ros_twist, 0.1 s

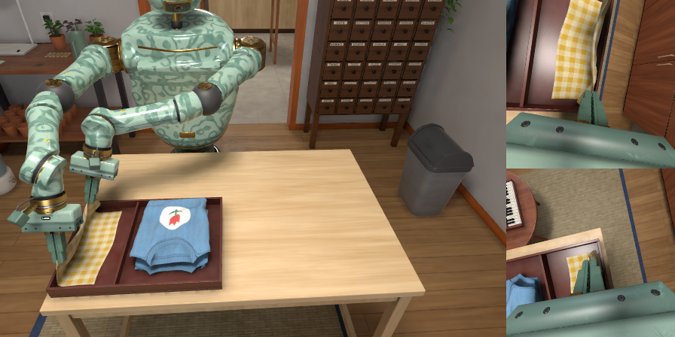R 754 -228 845, 35 -1 -94, 1 -100 1, 2. L 556 -221 847, 32 -27 -91, -3 -96 27, 2. Base. Camera 1276 175 1479, -80 6 -60, 6 100 2

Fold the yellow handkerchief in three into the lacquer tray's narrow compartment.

right_twist: {linear: {x: 0.004, y: 0.021, z: -0.013}, angular: {x: -0.03, y: -0.04, z: 0.00}}
right_gripper: {position: 0.004}
left_twist: {linear: {x: 0.000, y: 0.016, z: -0.020}, angular: {x: 0.00, y: 0.00, z: 0.00}}
left_gripper: {position: 0.000}
cmd_vel: {linear: {x: 0.000, y: 0.000}, angular: {z: 0.00}}
